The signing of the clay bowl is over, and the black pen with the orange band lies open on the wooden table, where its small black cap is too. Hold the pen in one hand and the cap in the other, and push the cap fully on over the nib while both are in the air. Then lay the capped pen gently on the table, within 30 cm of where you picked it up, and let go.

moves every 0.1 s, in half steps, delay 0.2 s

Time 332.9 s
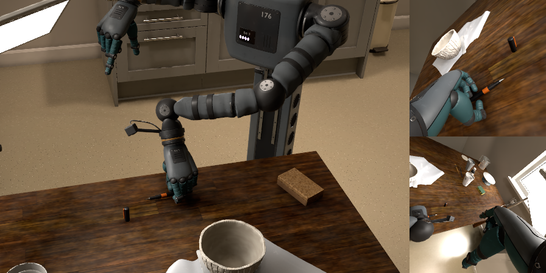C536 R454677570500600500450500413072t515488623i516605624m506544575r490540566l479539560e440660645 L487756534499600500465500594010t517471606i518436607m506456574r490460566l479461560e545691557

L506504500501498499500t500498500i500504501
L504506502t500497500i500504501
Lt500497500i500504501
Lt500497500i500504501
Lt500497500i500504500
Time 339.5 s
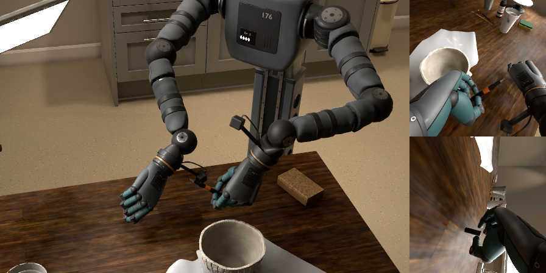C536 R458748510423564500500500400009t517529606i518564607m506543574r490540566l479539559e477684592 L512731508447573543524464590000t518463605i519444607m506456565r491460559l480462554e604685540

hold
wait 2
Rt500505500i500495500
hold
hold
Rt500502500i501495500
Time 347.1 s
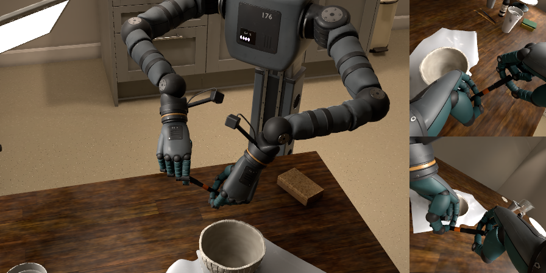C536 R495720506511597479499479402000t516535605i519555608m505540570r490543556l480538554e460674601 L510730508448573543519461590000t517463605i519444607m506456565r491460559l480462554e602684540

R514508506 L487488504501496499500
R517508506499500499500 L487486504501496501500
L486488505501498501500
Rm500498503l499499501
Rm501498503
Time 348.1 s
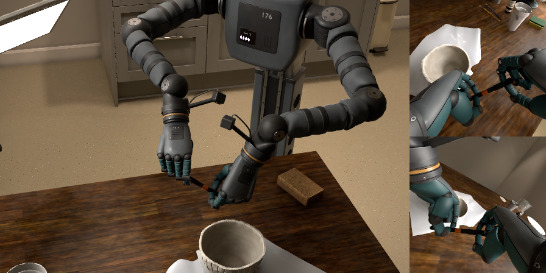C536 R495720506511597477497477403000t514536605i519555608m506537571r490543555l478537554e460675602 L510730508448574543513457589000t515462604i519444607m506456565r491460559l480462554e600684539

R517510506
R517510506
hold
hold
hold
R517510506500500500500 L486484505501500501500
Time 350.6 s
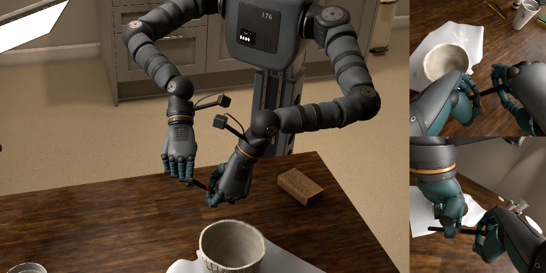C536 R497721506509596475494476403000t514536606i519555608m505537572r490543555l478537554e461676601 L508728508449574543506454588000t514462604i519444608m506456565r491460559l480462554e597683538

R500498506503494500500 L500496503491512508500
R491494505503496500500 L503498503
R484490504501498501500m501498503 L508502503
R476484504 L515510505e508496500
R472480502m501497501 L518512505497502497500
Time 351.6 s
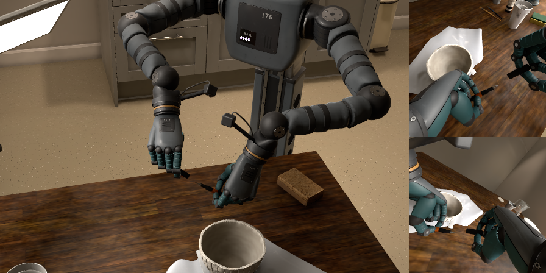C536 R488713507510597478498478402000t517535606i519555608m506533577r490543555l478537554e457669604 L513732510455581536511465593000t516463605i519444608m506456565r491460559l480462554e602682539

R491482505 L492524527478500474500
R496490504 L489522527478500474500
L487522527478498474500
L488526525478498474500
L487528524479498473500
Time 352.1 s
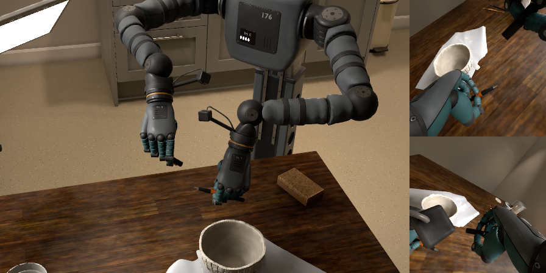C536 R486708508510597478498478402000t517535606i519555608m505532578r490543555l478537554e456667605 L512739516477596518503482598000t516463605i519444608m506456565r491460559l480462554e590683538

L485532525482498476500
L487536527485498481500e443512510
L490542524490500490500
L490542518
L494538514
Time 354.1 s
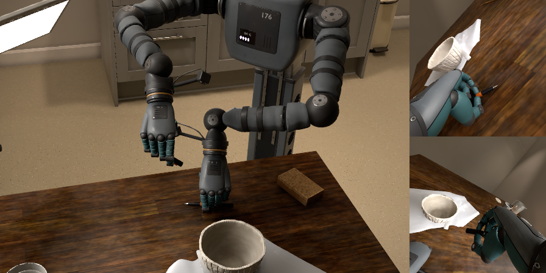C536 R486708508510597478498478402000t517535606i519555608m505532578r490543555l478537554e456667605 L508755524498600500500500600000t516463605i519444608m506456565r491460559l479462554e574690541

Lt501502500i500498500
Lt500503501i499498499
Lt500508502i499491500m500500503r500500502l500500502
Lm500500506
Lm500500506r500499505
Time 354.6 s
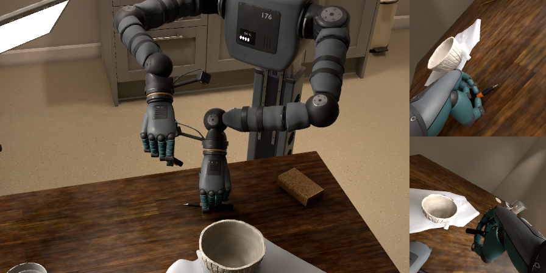C536 R486708508510597478498478402000t517535606i519555608m505532578r490543555l478537554e456667605 L508755524498600500500500600003t516467606i518441608m506456565r490460559l479461554e574690541

Lt501501500m500500505r500500504l500500502
Lm500500503r500500504
Lm500500502l501500502
Lr500500502l501500502
Lm500500501
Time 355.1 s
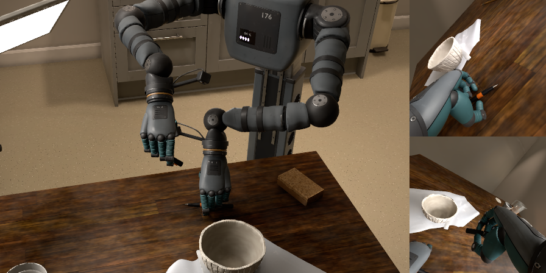C536 R486708508510597478498478402000t517535606i519555608m505532578r490543555l478537554e456667605 L508755524498600500500500600013t517473607i517433608m506457574r491460565l479461558e574690541

L507500502
L514500500500502500500
L524500499499504499500
L530498499499506499500
L533498499501508499500
L527500499501506499500
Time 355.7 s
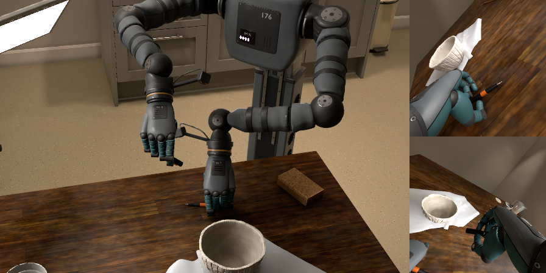C536 R486708508510597478498478402000t517535606i519555608m505532578r490543555l478537554e456667605 L512755523499600500503500600013t517473607i517433608m506457574r491460566l479461559e579690540

L521502499499504499500
L513506502499504499500
L507506502
hold
Lt500501500
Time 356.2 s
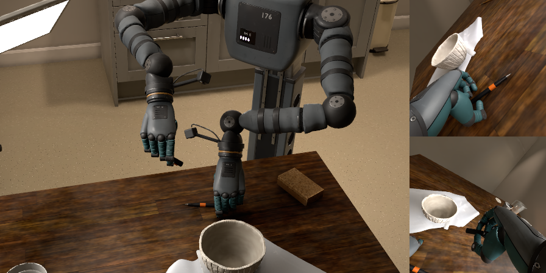C536 R486708508510597478498478402000t517535606i519555608m505532578r490543555l478537554e456667605 L517756523500600500507500600013t517473607i518433607m506457574r491460566l479461559e584690540

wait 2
Lt500495500i500504500
L503504503
L503506503i500504501
Li500504501
Li500504501
R501500501 Lt500499500i501504500
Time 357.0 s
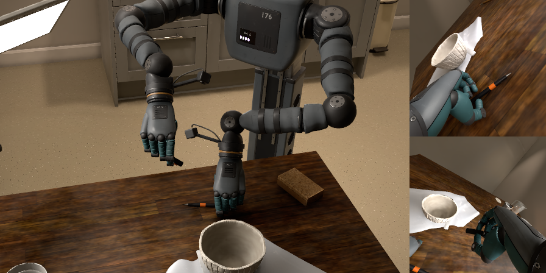C536 R486708508510597478498478402000t517535606i519555608m505532578r490543555l478537554e456667605 L517756523500600500507500600007t518469606i518437607m506457574r491460566l479461559e584690540

L501506504t500498500i501504500
Lt500497500i500504500
Lt500497500i500504501
L501506504t500497500i500504501
Lt500499499i500501499
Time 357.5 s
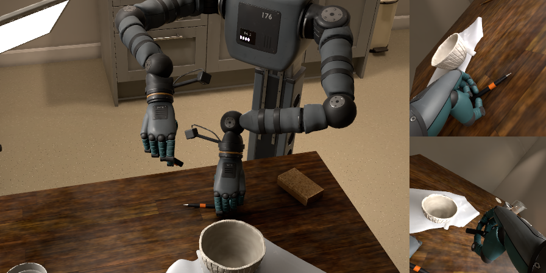C536 R486708507510597478498478402000t517535606i519555608m505532578r490543555l478537554e456668605 L517756522500600500507500600002t517466606i518442607m506457574r491460566l479461559e584690540

Lt501493496i501506496m500500498r499499498l500499499
Lt502488493i503511493m500500497r500500497l500500498
Lt502486492i503513493m500500497l501500497
Li501513493m500500497r500500497l501500497
Li498512494m500500497r500500497
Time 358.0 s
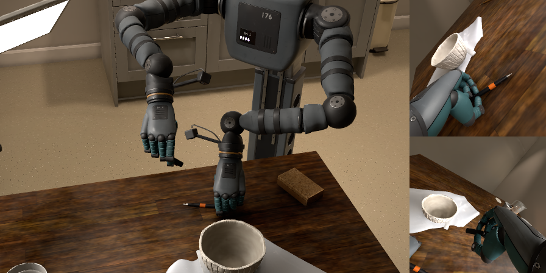C536 R486708507510597478498478402000t517535606i519555608m505532578r490543555l478537554e456668605 L517756522500600500507500600000t518463605i523445606m506457572r490460564l479461557e584690540

Lt503487494i502513493m500500497l500500498
L504506502m500500497r500500497l500500498
hold
Lm500500498l501500505
Ll502500505
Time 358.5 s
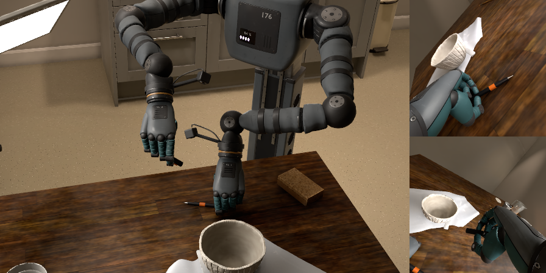C536 R486708508510597478498478402000t517535606i519555608m505532578r490543555l478537554e456667605 L517756523500600500508500600000t517463604i519444607m506456567r491460560l479461554e584690540

Ll502500505
Ll501499505
Ll501499505
Ll501499505
Ll501499505
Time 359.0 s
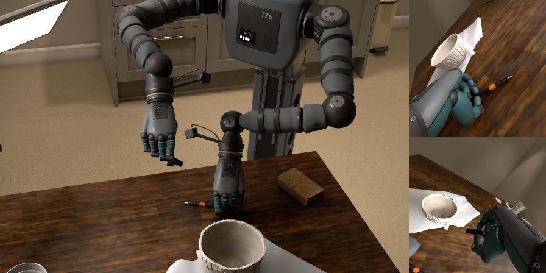C536 R486708508510597478498478402000t517535606i519555608m505532578r490543555l478537554e456668605 L517756523500600500508500600000t517463604i519444607m506456566r491460559l480461560e584690540

Ll501499506
hold
hold
L504492502
L504476499503500500500
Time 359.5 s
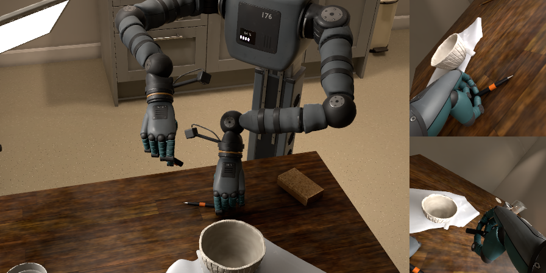C536 R486708508510597478498478402000t517535606i519555608m505532578r490543555l478537554e456668605 L517756523500600500508500600000t517463604i519444607m506456566r491460559l480460567e584690540

L506460492507500507500l500499505
L510452488512500513500
L512454486517502517500l500500504
L512458480519502523500l501500503
L512462478522502526500
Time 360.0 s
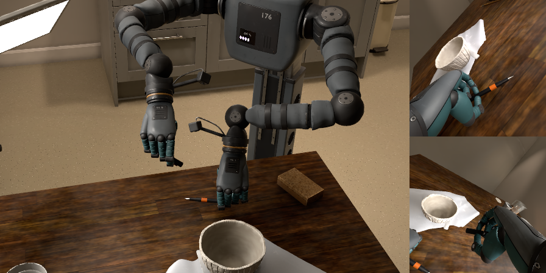C536 R486708507510597478498478402000t517535606i519555608m505532578r490543555l478537554e456667605 L518748521493600507508494600000t517463605i519444607m506456566r491460559l479459572e592685538

L512464475523502525500l501500503
L511466473522502523500
L508466473521500525500e531484504
L503468472522500526500
L499468473521502525500
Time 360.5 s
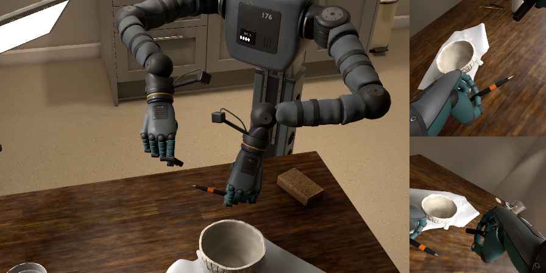C536 R486708507510597478498478402000t517535606i519555608m505532578r490543555l478537554e456668605 L520737514471592527513476596000t517463605i519444607m506456566r491460559l479460575e605681539

L492468477518502522500
L483470483517500517500
L478476491510500510500
L479482498
L486490503500500500500
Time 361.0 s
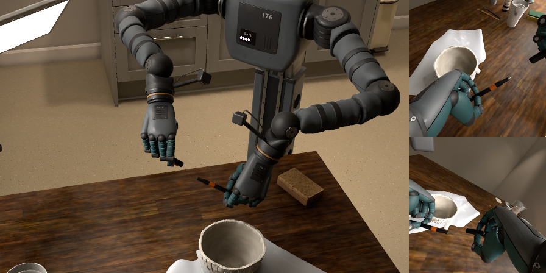C536 R486708507510597478498478402000t517535606i519555608m505532578r490543555l478537554e456668605 L517728508454578543520462590000t517463605i519444607m506456566r491460559l479460575e606680539

hold
L500498503
hold
Ll502504500
Ll501500503
hold
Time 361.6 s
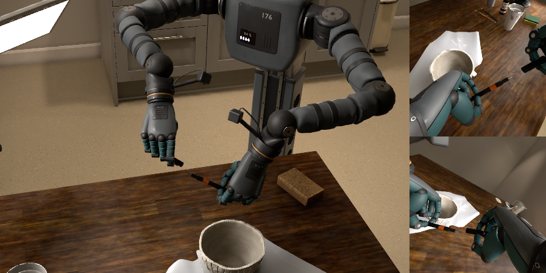C536 R486708507510597478498478402000t517535606i519555608m505532578r490543555l478537554e456668605 L515727508454578543520462590000t517463605i519444607m506456566r491460559l479462576e604679539

Ll501498504
Ll501499503
Ll501500503
Ll501500503
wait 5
L498498504
hold
hold
hold
R498518504500500489500
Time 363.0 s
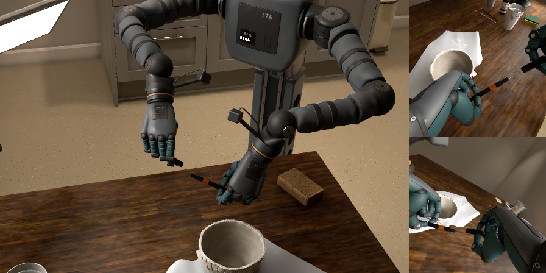C536 R486708507510597478498478402000t517535606i519555608m505532578r490543555l478537554e456668605 L515727508454578543520462590000t517463605i519444607m506456566r491460559l480461583e604679539

R497534503499498479500
R503528503499500484500
R511512503
R517506503 L501500504
R517506503
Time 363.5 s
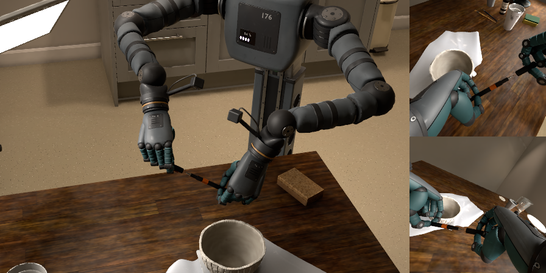C536 R487713507519596478496478402000t517535606i519555608m505532578r490543555l478537554e456672606 L515727508454578543520462590000t517463605i519444607m506456566r491460559l480461583e604679539

R513506502
R508504503
R504502504
hold
R500498503
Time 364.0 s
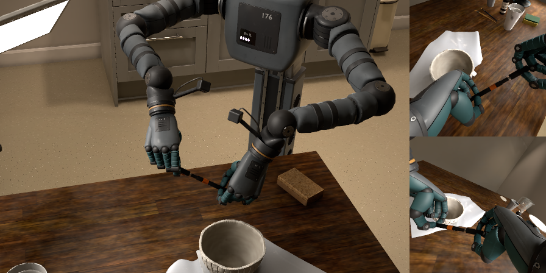C536 R490715507519596478496478402000t517535606i519555608m505532578r490543555l478537554e457673605 L515727508454578543520462590000t517463605i519444607m506456566r491460559l480461583e604680539

hold
Ll502503501
hold
Ll501502501
Ll500500502
Ll500500503
L500498503
hold
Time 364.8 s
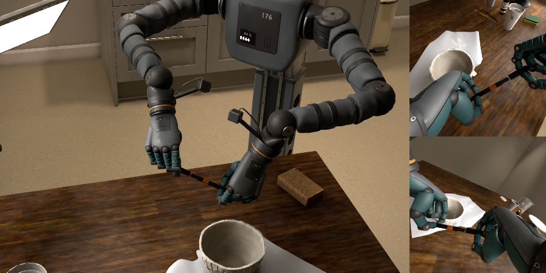C536 R490715507519596478496478402000t517535606i519555608m505532578r490543555l478537554e457673605 L515727508454578543520462590000t517463605i519444607m506456566r490460559l481463587e604680539

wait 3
R501502504500498497500
R504504504
R506502503
R508502503
R510504504
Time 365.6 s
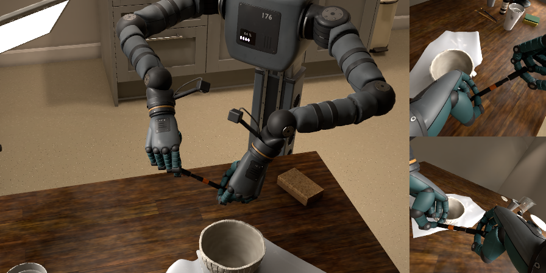C536 R491715507521595478497478402000t517535606i519555608m505532578r490543555l478537554e457673605 L515727508454578543520462590000t517463605i519444607m506456566r490460559l481463587e604680539

R513506505
R514506503
R514506503
R514504503
R511504503 L500498503501500501500
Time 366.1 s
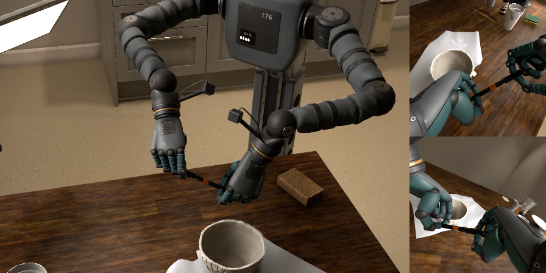C536 R494717507521595478497478402000t517535606i519555608m505532578r490543555l478537554e458674604 L515727508454578543520462590000t517463605i519444607m506456566r490460559l481463587e604680539

R507506504499500496500m501501503 L498498504501498504500
R503508506499502493500m501502505 L496496504501498507500
R500510508497504489500m501503507 L496496504503496511500
R501510510497504486500m501503508 L496496504503494514500
R500512511497506486500m500503509 L496496504501494516500
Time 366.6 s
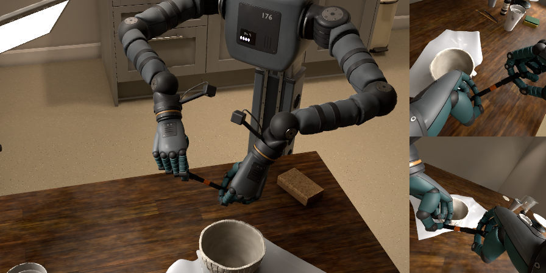C536 R495718507525594477494477403000t517535606i519555608m506533578r490543555l478537554e457676605 L515727508449575543520461590000t517463605i519444607m506456566r490460559l481463587e606681540

R500512511497506486500 L496496504501496516500
R501510507496504487500 L496496504503496514500
R503510506497504491500 L496496504503496511500
R503506506499502496500
R504502504500500497500
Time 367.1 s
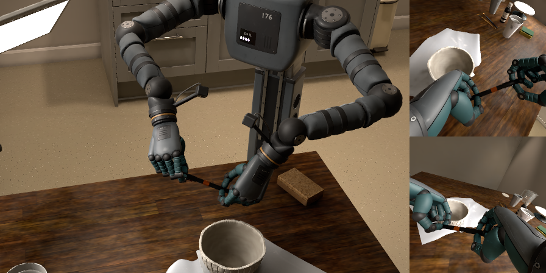C536 R494721508534590473487476404000t518535606i519555608m506534582r490543555l478537554e455680608 L515727508439567542520462590000t517463605i519444607m506456566r490460559l481463587e610683542

hold
hold
R507502504 L494494506501498504500
R508502503 L491494505503494509500
R511504503 L490494504503492509500
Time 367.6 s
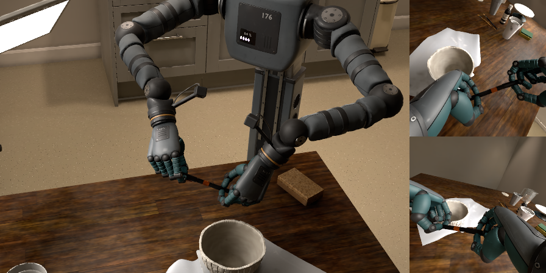C536 R494721509535590473486476404000t518535606i519555608m506534582r490543555l478537554e455680608 L515727508438566542520461590000t517463605i519444607m506456566r490460559l481463587e610683542

R514504503500500500500 L489492505501492507500
R515504505 L486492508501494504500
R518504505500500500500m499500497 L484490507501496501500
R520506503m499499495 L481490507500496500500
R520506503500500500500m499499494 L481490507l500499503
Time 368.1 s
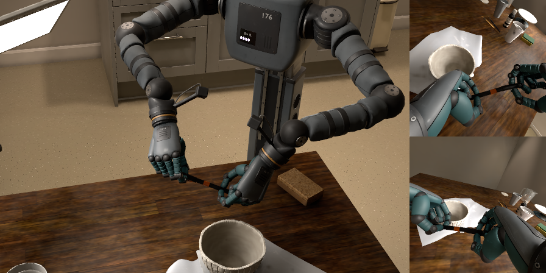C536 R494721508534590472485476404000t518535606i519555608m506534581r490543555l478537554e456680608 L514727508433563539515460590000t515463605i519444607m506456566r490460559l481463587e611684542

R520508503m499498498 L481488509501498501500
R520508503499500499500m500499504 L483488508500498500500l501498503
Rm501502507 Ll501498504
L483488508l501497504
hold
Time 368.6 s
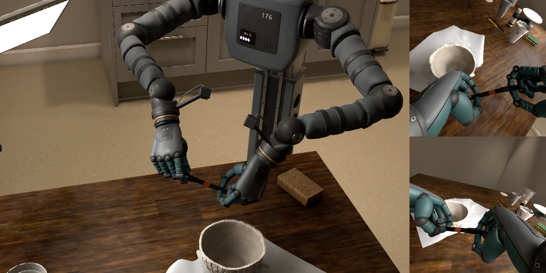C536 R495721508534589471483475405000t516536605i519555608m505531575r490543555l478537554e456681608 L514727508433564537511459591000t515463605i519444608m506456566r490460559l479463590e610683542

Rm501502506
Rm501503509
R518506505501496501500 L483486508499504501500
R518506505503492503500 L481486507499506499500
R520508503504490504500 L480486508497506497500
R521508502504490502500 L479486509496506498500
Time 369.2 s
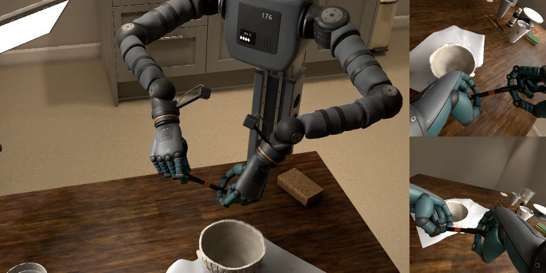C536 R495721508534590472485475404000t517536605i519556608m506532576r490543555l478537554e456680607 L513727507434565538511459590000t515463605i519443608m506456566r490460559l478461593e609683541

R523508503 L479484509497504500500
R525510503 L479484509
hold
R524510505
hold
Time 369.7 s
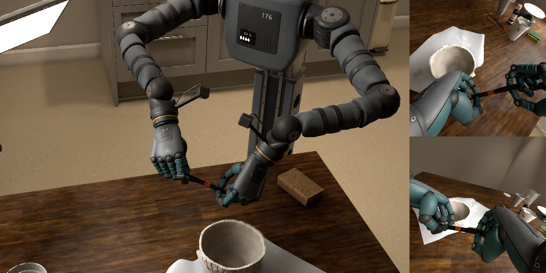C536 R496721508534590474489477403000t517536605i519556608m506532576r490543555l478537554e456679607 L513727507437568538511459591000t515462605i519443608m506456566r490460559l476461593e608683541

hold
R517506506501496501500 L483486511497506506500
R511504506 L488488508497508506500
R507504504501496501500 L494492508497510506500
R501504504501496501500 L498494507497510506500
R500502503501496501500 L500496506497508506500
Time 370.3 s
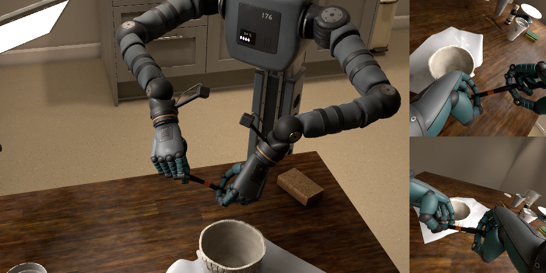C536 R495721508534591475490477403000t517536606i519556608m506533578r490543555l478537554e456679607 L514727508437567540515461591000t516462605i519443608m506456566r490460559l477462593e609683541

R498500504 L500496506
Rm499500500
Rm499500499 L498498504499502501500
Rm498499498
hold
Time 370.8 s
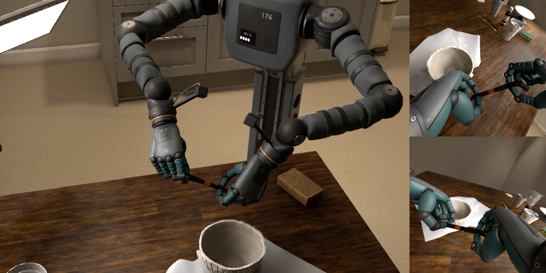C536 R495721509534591477492478403000t518536606i519556608m505534580r490543555l478537554e456679607 L514727508437566541519462591000t518462605i519443608m506456566r490460559l477462593e610683542

Rm500499500
R497498503m501500502 L501498504
L503498503
R496498504 L503500503
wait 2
R497498503500500500500t501512494i502488493
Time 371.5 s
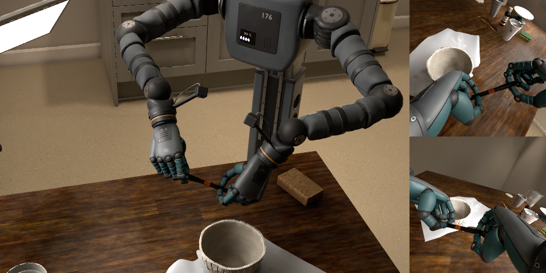C536 R495721509534591477492478403000t518536606i519556608m505532579r490543555l478537554e456679607 L514727508437566541520462591000t518462606i519443608m506456566r490460559l478462592e610683542

Rt500504498i500496498m500501500
Rt500499500i500501500m500500499
Rt500499500m500499500
Rt500498500i500501500m500499500
Rt500498500i500502499
Rt499494499i499507499m500504499r500498502l500500501
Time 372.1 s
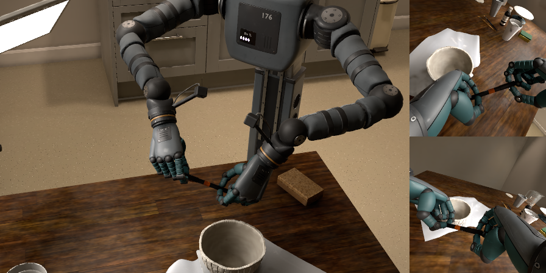C536 R495721509534591477492478403000t518533606i519558609m505532579r490543555l478537554e456678607 L514727508437566541519462591000t518462606i519443608m506456566r490460559l478462593e610683542

Rt498489500i498512499m501506499r500499503l501500502
Rt498489501m501507497r500498507l501501504
Rt499495501i499506500m501505500
Rt500501500m500505497
Rm500503498r500500502
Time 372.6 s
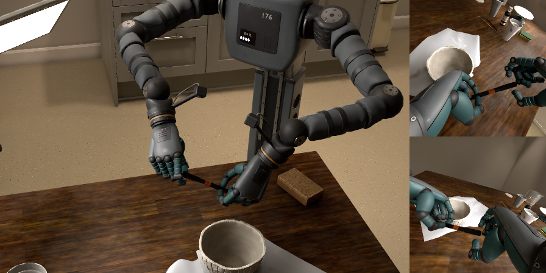C536 R494721509534591477492478403018t517521607i517570608m506539577r490541562l479538558e456678607 L514727508437566541520462591000t518463606i519443608m506456566r490460559l477461593e610683542

R498498504m500503498r500500502l500501501
R486486508r500500502
R469468508r500500502
R459444503501502501500r500500502
R458424499 L498500504e493494496
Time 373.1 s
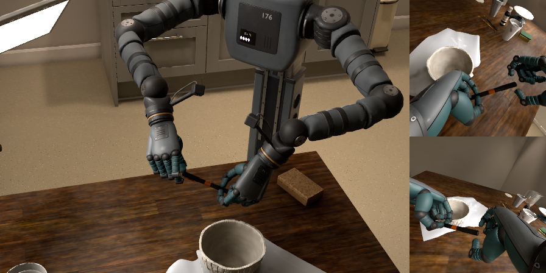C536 R491718509534591477492478403017t517524606i517570608m506543575r490540565l479539559e455677608 L514727508437566541520462591000t518463606i519443608m506456566r490460559l477461593e610683542

R465416495501502501500 L491506511494500497500
R473420492 L484514521487500493500
R482440493 L471524533482500487500
R486460497501502501500 L461530543476500484500
R493480501 L455532546475502482500
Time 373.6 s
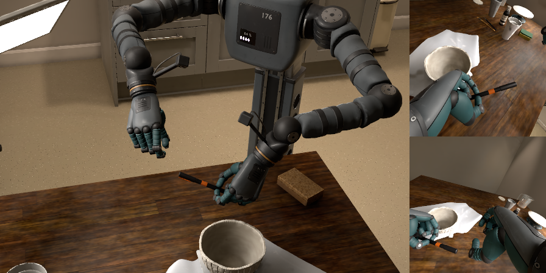C536 R482698507533592477491479403017t517524606i517570608m506543575r490540566l479539560e454667607 L511730511441572536518469593000t518463606i519443608m506456566r490460559l477461593e608683541

L455534546473502484500
L458534546472500482500
L459536544473500484500
L464540537479500487500
L472544529486500491500
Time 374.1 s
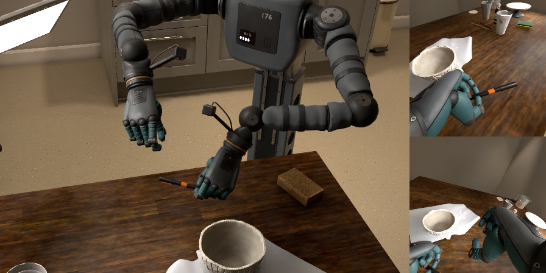C536 R481695507532592478490480403017t517524606i517570608m506543575r490540566l479539560e455666607 L499741523454587516515490598000t518463606i519443608m506456566r490460559l477461593e593690540

L485536517492500497500
L496528510e486510505
L500516503500500500500
hold
hold
